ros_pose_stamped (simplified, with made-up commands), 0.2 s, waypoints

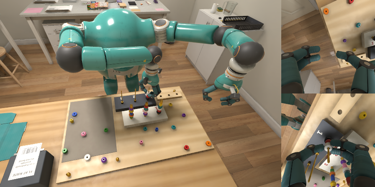R 376 92 80, 0 0 -100, 80 61 0, 13, tips 0 -17 130, 12 13 131, -12 13 131. L 557 331 172, 0 2 -100, -42 -91 -1, 37, tips 0 28 129, 12 -26 131, -12 -26 130. Base. Camera 840 -95 622, -65 20 -74, 24 97 5
right_pose: {position: {x: 0.3763, y: 0.0915, z: 0.0799}, orientation: {x: 0.444, y: 0.896, z: 0.001, w: 0.002}}
right_gripper: {position: 0.0132}
right_thumb: {thumb_x: 0.0000, thumb_y: -0.0175, thumb_z: 0.1304}
right_index: {index_x: 0.0115, index_y: 0.0129, index_z: 0.1314}
right_middle: {middle_x: -0.0115, middle_y: 0.0127, middle_z: 0.1313}
left_pose: {position: {x: 0.5573, y: 0.3315, z: 0.1716}, orientation: {x: -0.977, y: 0.214, z: 0.002, w: 0.007}}
left_gripper: {position: 0.0367}
left_thumb: {thumb_x: 0.0000, thumb_y: 0.0276, thumb_z: 0.1292}
left_index: {index_x: 0.0115, index_y: -0.0262, index_z: 0.1310}
left_middle: {middle_x: -0.0115, middle_y: -0.0263, middle_z: 0.1303}
base: {forward: 0.0000, left: 0.0000, turn_left: 0.000}

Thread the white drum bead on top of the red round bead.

right_pose: {position: {x: 0.3776, y: 0.0870, z: 0.1133}, orientation: {x: 0.444, y: 0.896, z: 0.001, w: 0.002}}
right_gripper: {position: 0.0236}
right_thumb: {thumb_x: 0.0000, thumb_y: -0.0241, thumb_z: 0.1300}
right_index: {index_x: 0.0115, index_y: 0.0210, index_z: 0.1310}
right_middle: {middle_x: -0.0115, middle_y: 0.0208, middle_z: 0.1308}
left_pose: {position: {x: 0.5575, y: 0.3255, z: 0.1671}, orientation: {x: -0.977, y: 0.214, z: 0.002, w: 0.007}}
left_gripper: {position: 0.0369}
left_thumb: {thumb_x: 0.0000, thumb_y: 0.0279, thumb_z: 0.1296}
left_index: {index_x: 0.0115, index_y: -0.0263, index_z: 0.1310}
left_middle: {middle_x: -0.0115, middle_y: -0.0263, middle_z: 0.1302}
